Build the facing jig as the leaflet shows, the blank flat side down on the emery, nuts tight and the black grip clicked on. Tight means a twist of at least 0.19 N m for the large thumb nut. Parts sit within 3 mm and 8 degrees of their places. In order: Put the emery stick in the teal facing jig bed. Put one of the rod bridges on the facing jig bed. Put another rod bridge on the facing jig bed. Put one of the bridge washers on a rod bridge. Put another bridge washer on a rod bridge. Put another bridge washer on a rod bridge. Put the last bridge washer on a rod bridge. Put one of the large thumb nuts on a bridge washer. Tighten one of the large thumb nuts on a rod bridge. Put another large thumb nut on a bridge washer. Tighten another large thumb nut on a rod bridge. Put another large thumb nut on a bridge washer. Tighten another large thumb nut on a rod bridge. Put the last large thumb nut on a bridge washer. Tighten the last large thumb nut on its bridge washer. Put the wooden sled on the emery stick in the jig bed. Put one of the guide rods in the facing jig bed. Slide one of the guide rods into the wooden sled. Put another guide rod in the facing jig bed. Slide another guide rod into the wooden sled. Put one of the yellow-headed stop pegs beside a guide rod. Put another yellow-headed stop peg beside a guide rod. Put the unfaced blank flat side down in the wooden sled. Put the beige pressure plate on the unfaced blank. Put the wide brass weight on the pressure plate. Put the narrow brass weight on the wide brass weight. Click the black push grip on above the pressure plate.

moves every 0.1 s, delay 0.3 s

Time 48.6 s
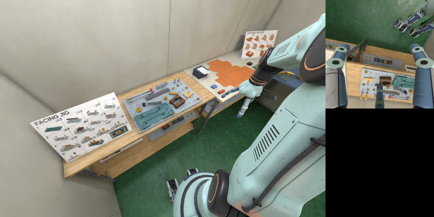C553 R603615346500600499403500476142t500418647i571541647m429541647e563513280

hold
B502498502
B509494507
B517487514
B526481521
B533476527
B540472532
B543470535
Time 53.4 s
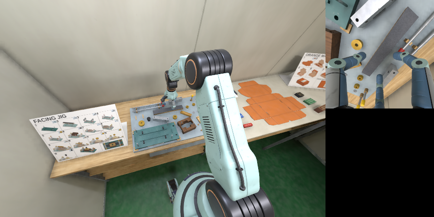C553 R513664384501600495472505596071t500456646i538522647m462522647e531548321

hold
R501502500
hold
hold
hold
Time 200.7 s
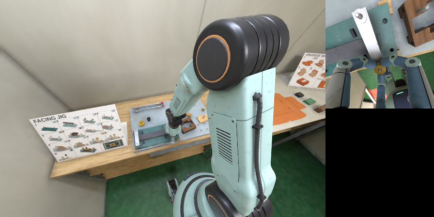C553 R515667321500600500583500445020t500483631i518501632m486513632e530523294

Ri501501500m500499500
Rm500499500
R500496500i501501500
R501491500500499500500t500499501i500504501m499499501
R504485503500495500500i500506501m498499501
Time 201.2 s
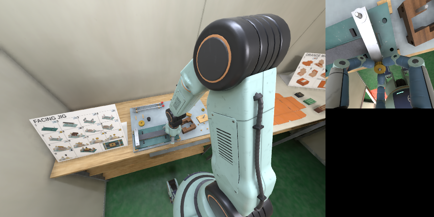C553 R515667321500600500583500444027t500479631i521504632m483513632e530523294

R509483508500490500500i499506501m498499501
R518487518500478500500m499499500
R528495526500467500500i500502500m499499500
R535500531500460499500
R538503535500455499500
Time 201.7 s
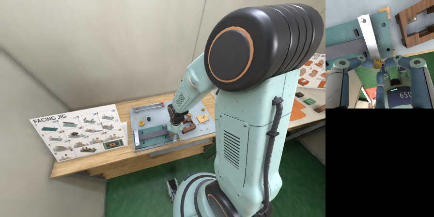C553 R520660325500600500592500461029t500478632i520510632m481512632e535519291

R538504535500454499500i500501500
R539504535501454499500
R539504534501454499500
R539505535501453499500
R538505535500453499500
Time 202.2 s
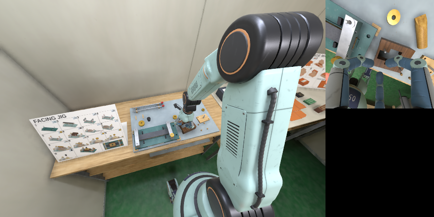C553 R542661345500600500588500548030t500477632i520511632m480511632e544524299

R539504535500453499500
R538504534501454500500
R539505535501453500500
R538507534500455499500
R537509534501455499500
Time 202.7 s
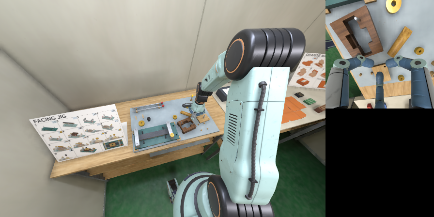C553 R563664364499600500520500598030t500477632i520512632m480511632e554532310

R533514531501459499500
R529518527501464499500
R521516519501474499500
R512511511501485499500
R505506504500493499500
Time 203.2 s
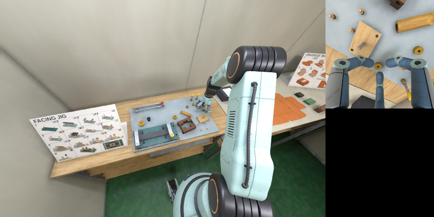C553 R579670380499600499451500587030t500477632i520512632m480511632e565546321

R501502502
hold
R500500500501500500500
hold
hold
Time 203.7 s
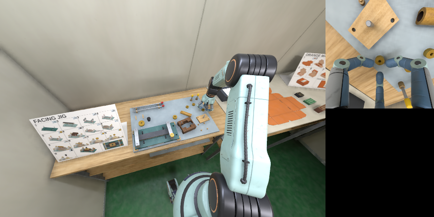C553 R583673383500600500440500580030t500477632i520512632m480511632e566550323

hold
hold
hold
R500500499
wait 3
R499502500
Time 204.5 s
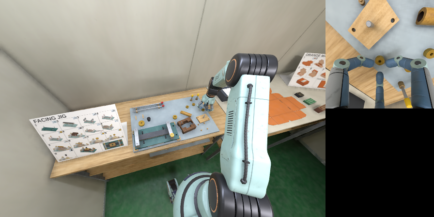C553 R583673383500600500440500580030t500477632i520512632m480511632e566549323

R500504500
R500507500
R500510500
R500513500
R500513500
R500509500
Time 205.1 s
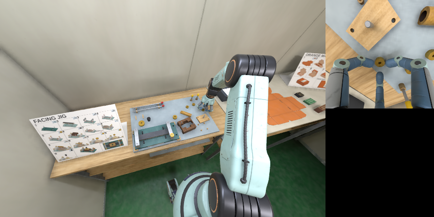C553 R583676383500600500440500580030t500477632i520512632m480511632e567551324

R500505500
hold
R500501500
hold
hold
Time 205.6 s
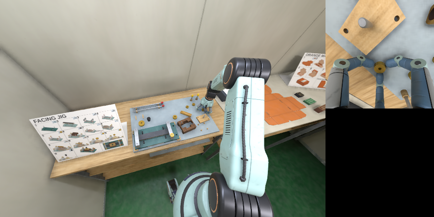C553 R583680383500600500440500580030t500477632i520512632m480511632e567554325

Rt500505500i496497500m504498500
hold
Ri496497500m504498500
Rt500503500i496498500m500499500
Rt500498500i498499500m499500500
Rt500501499i497498498m504498498
Rt500503498i494497496m508496496
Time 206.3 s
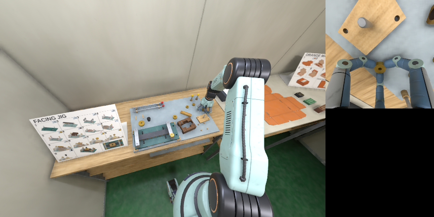C553 R583680383500600500440500580022t500482633i516509633m483510633e567554325

Rt500503498i495498497m506497497
R500499500t500503498i495498497m505497497
R499496499500499500500t500503498i494498497m505497497
R497491498500497500500
R489486495500489500500
R480483490499479500500
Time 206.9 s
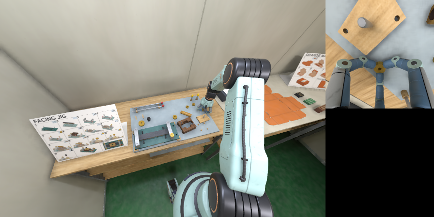C553 R583680383500600500439500580020t500482632i515508632m484509632e567553325

R469482484499468500500
R459484480500459500500t500503498i494497496m506497496
R455486478500455500500t500504498m507496496
R455487477500454500500t500505497i493496495m508496495
R455488477499453500500i492496495
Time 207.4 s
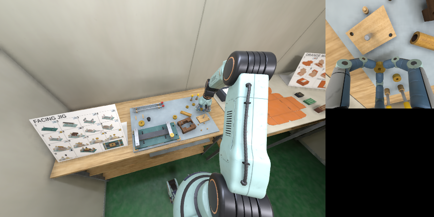C553 R569671376500600500410500543020t500482632i515508632m484509632e559543319

R455488477499453500500
R454489477499453500500
R455490478500454500500m508495495
R455491478500454500500
R455491477499453500500
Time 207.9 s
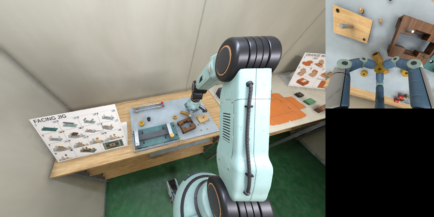C553 R547665364500600500406500465019t500482631i515508632m484509632e546533310

R455491477499454500500
R455491478499455501500
R460496479499459501500
R465500482500464501500
R477503489500476500500
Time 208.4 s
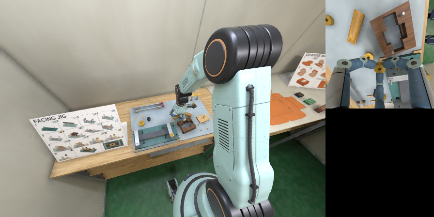C553 R523660352501600500467500406019t500482631i515508632m484509632e535527302

R488503495500488500500
R496502498499495501500t500504498i494497496m507497496
R499501499t500502499i495498497m506497497
hold
R500500500500500500500
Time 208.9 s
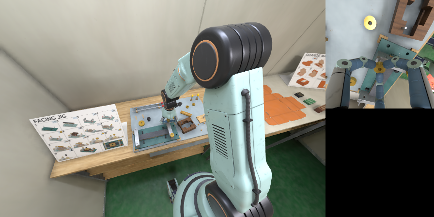C553 R509660345500600500514500401019t500482631i515508632m484509632e530527300

hold
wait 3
R500502501
R501504501
R501506501
R501507501
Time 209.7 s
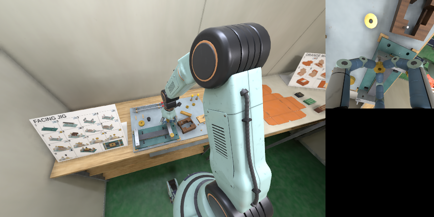C553 R509661345500600500515500401020t500482632i515508632m484509632e530527300

R501507501
R500507500
R500506500
R500505500
hold
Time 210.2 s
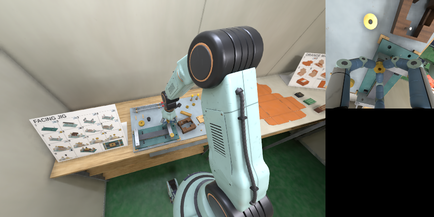C553 R510665345500600500515500401020t500482632i515508632m484509632e529529303

Rt500503498m507497496
R501501501t500504498i494497496m508496495
Rt500505498i493497496
Rm509495495
R500501500500504500500
R500501500500523500500
R501501500500543500500i492497496
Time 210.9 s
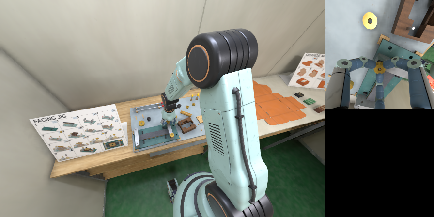C553 R510666346500600500515500401019t500482631i515508632m484509632e529530303

R500501501500552500500
R500501501500554500500
R500501501500555500500
R500501501500555500500
R500501501500555500500
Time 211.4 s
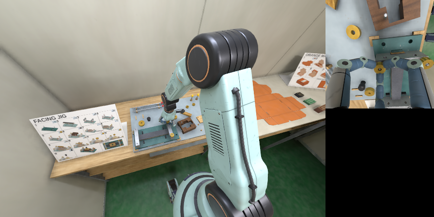C553 R510666345500600500437500422019t500483631i515508632m484510632e529530303

R500501501500555501500
R500501501500555501500
R501501501500554500500
R501501502500555500500
R501501502500555500500
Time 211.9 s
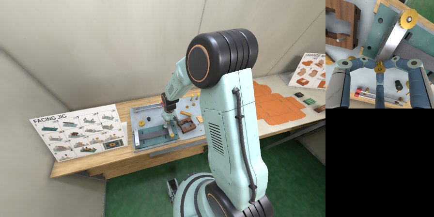C553 R509666345500600500400500503019t500483632i515508632m485510632e529530303

R501501501500555500500
R501501501500555500500
R501501501500555501500
R501501501500554501500
R501501501500555500500
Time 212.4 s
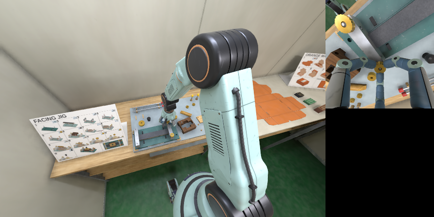C553 R510666345500600500452500588019t500483632i516508632m485509632e529530303

R501501501500554500500
R501501501500555500500t500505497i489499495m506495495
R501501501500556501500
R501501501500555501500
R502501501500555500500
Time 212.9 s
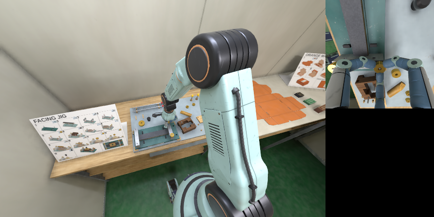C553 R509666345500600500549500587019t500482632i516507632m485509632e529530303

R502501500500555500500
R501501500500555501500
R501501500500555501500
R501501500500554500500
R501501500499554500500
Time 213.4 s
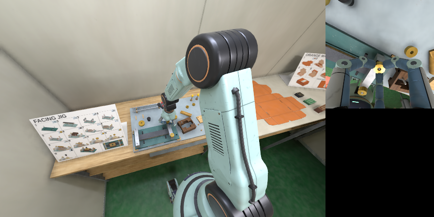C553 R509666346500600500600500493019t500482632i514507632m484508631e529530303

R501501500500551500500
R501501500500533500500
Ri493498496
hold
hold
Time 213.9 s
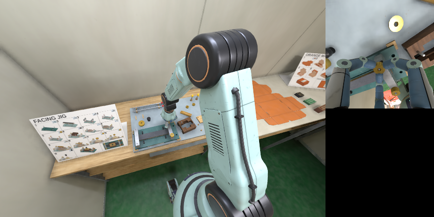C553 R510666346500600500566500425019t500482631i514508632m483509631e529530303

R500501500500498500500t500503499i496499498m505498498
R500501500500496500500t500499500i499500500m501500500
R500501500500491500500t500498500i502501500m498501500
R501501500500484500500t500497500i503502500m497501500
R500501500500469500500
R500500500500454500500m499501500
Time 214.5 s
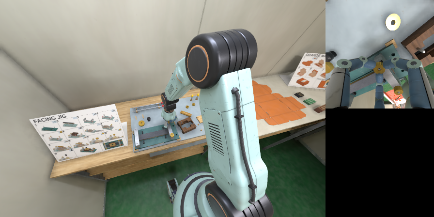C553 R510666346500600500570500428022t500481632i515508632m482509632e529530303

R500500500500448500500i502501500
R500500500500447500500t500499500
R500500500500447500500t500499501i502501501
R500500500500447500500
R500500500500448500500m500501501
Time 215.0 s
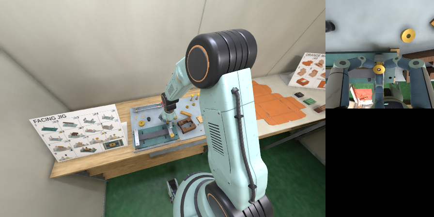C553 R510666345500600500600500501027t500478632i518510632m480510632e529530304

R500500500500448500500
R500500500500448500500
R500500500500447500500
R500500500500447500500
R500500500500448500500
